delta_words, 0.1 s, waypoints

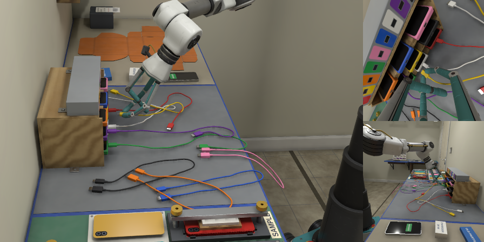R -134 658 1171, -56 82 -6, 82 57 9, 38, tips 0 53 155, 11 4 199, -9 5 199. Base. Camera 1596, 3 50 86, 100 -5 0

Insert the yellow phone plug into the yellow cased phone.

R left 16 down 4 away 9 ccw 5 tipright 1 close 16t500500500i484499495m516499495 B500499500
